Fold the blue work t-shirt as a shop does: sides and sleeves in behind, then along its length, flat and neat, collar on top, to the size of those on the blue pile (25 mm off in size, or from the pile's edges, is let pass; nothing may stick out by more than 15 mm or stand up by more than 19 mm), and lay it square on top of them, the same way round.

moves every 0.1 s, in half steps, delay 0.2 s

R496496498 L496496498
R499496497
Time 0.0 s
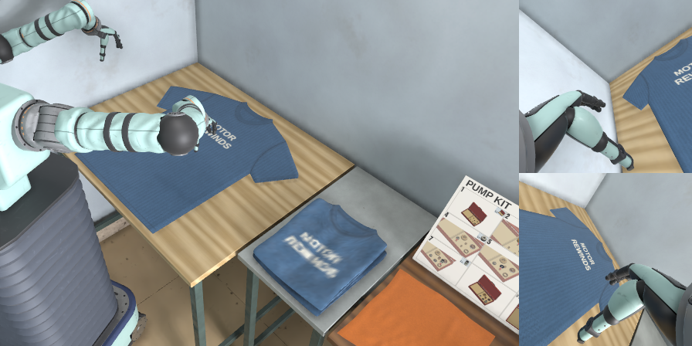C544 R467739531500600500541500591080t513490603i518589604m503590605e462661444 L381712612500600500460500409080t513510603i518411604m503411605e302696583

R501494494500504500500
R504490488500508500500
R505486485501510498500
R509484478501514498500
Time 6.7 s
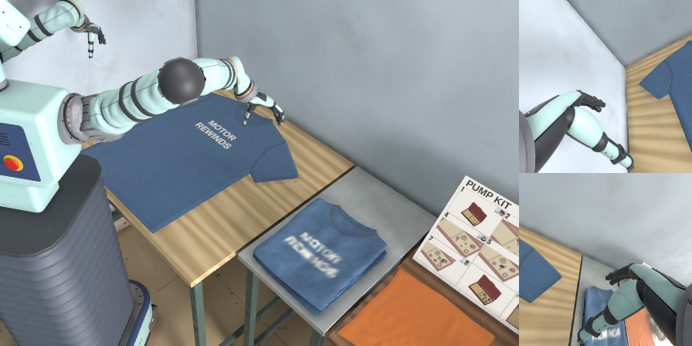C544 R511708519500600500598500521080t513490603i518589604m503590605e466631449 L366712618500600500483500401080t513510603i518411604m503411605e297696570

B502493512
B501494511
B501495510
B501495509
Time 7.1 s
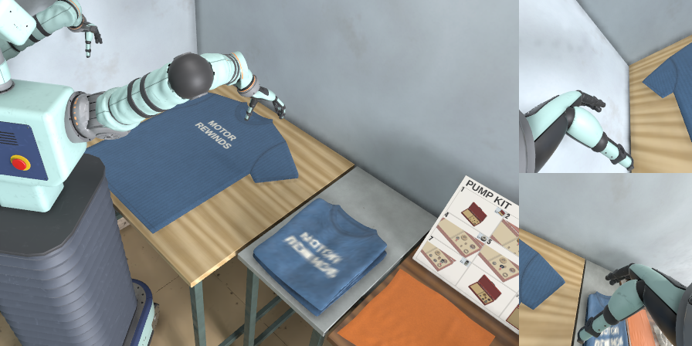C544 R513708525500600500597500525080t513490603i518589604m503590605e471631454 L364712618500600500487500401080t513510603i518411604m503411605e297696568

B500495508
B500497507
B501498505
B501498503
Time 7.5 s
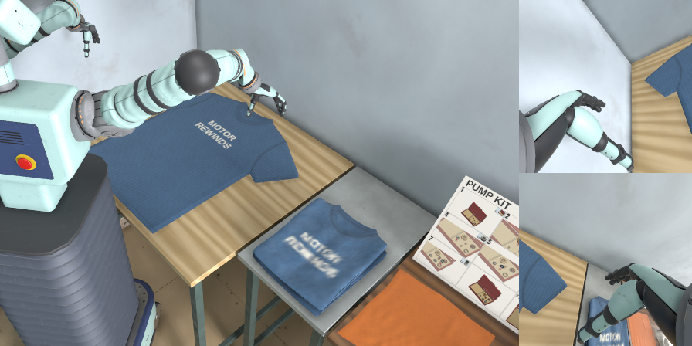C544 R513708529500600500596500527080t513490603i518589604m503590605e473631456 L363712618500600500489500401080t513510603i518411604m503411605e297696566

hold
hold
hold
hold
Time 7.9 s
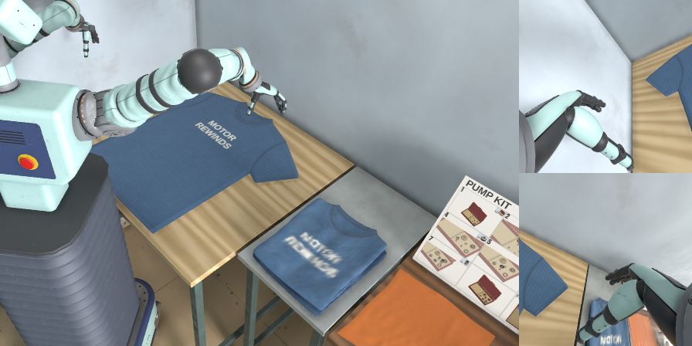C544 R513708530500600500596500528080t513490603i518589604m503590605e474631458 L362712619500600500490500400080t513510603i518411604m503411605e297696566

hold
hold
hold
hold
hold
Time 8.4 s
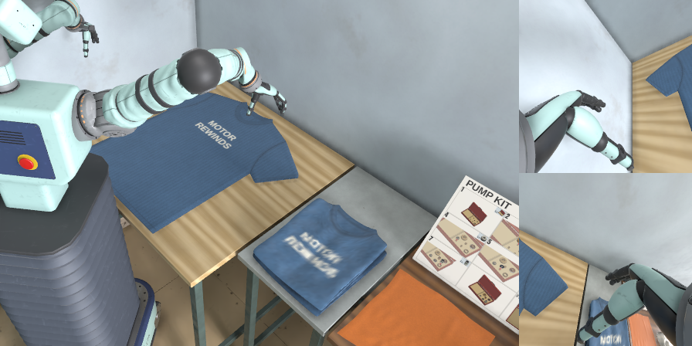C544 R513708530500600500596500528080t513490603i518589604m503590605e474631458 L362712618500600500490500400080t513510603i518411604m503411605e297696566

hold
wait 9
R496496500500498500500t500505501i500495501m500495500 L499496497t500495501i500505501m500505500
R494496504500496500500t500510501i500490501m500489500 L500496496t500490501i500510501m500511500
R492494512500494500500t500511501i500488501m500488500 L501494494t500489501i500512501m500512500
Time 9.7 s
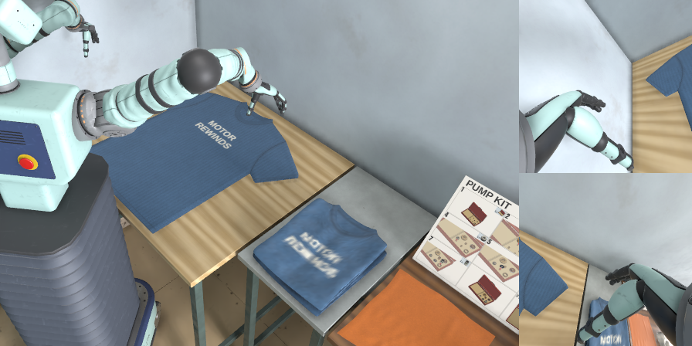C544 R513708530500600500596500528080t513490603i518589604m503590605e474631458 L362712618500600500490500400080t513510603i518411604m503411605e297696566

R489492517500492500500t500513500i500488500m500488500 L503494490t500487500i500512500m500512500
R485492522500488500500t500503500i500499500m500499500 L505492489t500497500i500501500m500501500
R481492529501484498500t500514500i500492500m500495500 L509490487t500486500i500508500m500505500
R481492535501482498500t500503500i500497500m500496500 L510490485t500497500i500503500m500504500
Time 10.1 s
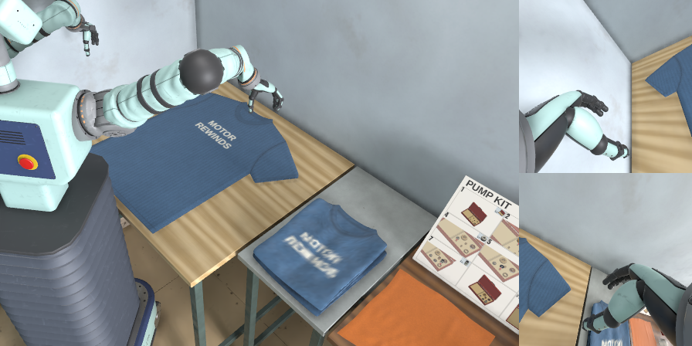C544 R511707534500600500594501535058t513504605i518574606m503576605e475632459 L363711617500600500490500400058t513496605i518426606m504424605e297696566

R478490540500480500500t500504500 L511488483t500496500
R473488545502476501500t500503500i500498500m500498500 L513486482t500495500i500502500
R471488550502474501500t501516498i500491499m500495499 L514486480500498500500t501483498i500510499m500505499
R471488555500472500500t500503500i500498500m500498500 L515486478t500497500i500502500m500502500
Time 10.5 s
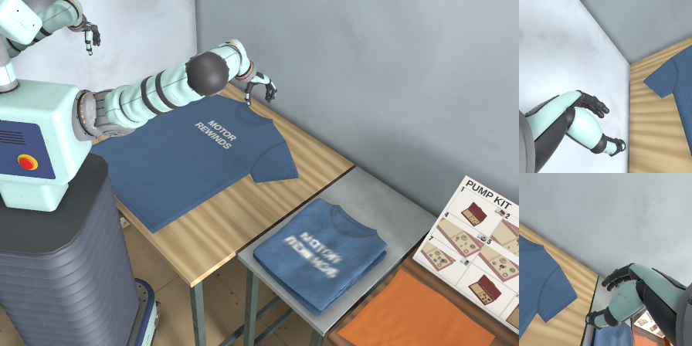C544 R507705544500600500587500549050t513509605i518571606m504572605e478635462 L367709614500600500490500400050t513491605i518429606m504428605e299695566

R470488557500470500500t500496500i500502500m500499500 L518484478t500506500i500498500
R466488559502468501500 L519482476m500499500
R465486563503468499500 L520482474m500499500
R466486566501468498500t500497500 L519484476
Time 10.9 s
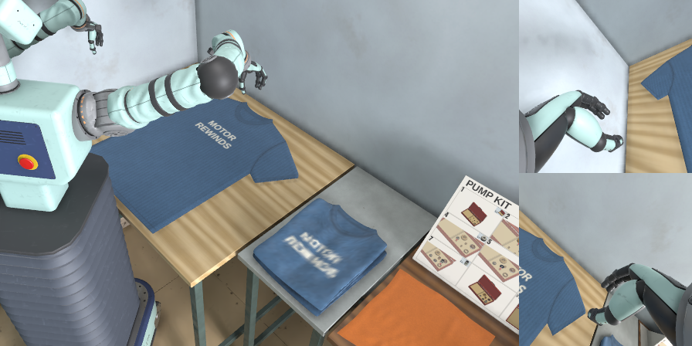C544 R500704557499600499573501568046t513511605i518570606m504570605e484642468 L371706609500600500491500400046t513489605i518430606m504430605e303693567

R466486566500466500500 L519484476
R464486565502466501500 L520482474
R464486565503466499500 L520482474500498500500
R464486565503468499500 L518482473
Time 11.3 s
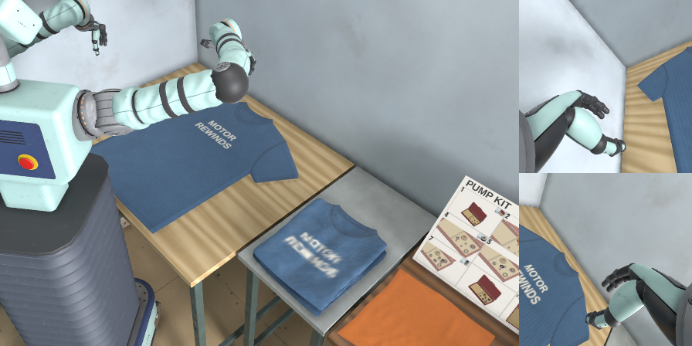C544 R494701570500600499556501583049t513509605i518571606m504570605e488649476 L375704605500600500491500400050t513492605i518429606m504430605e305690567

R465486563502468501500 L518484473
R466486561500468500500 L519484476
R469488558501470498500e498532559 L518484478
R471488555503472499500 L515484478
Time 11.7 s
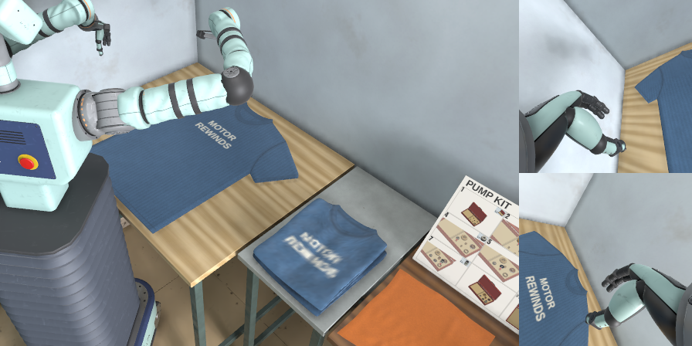C544 R486699585500600499533501594049t513508605i518571606m504570605e491660488 L380701599500600500492500400050t513492605i518429606m504430605e309687568

R471488550503474499500 L513486478
R473488547503476499500 L512486479
R475488541502478501500 L512488481
R479490534500482500500 L510488485501498498500
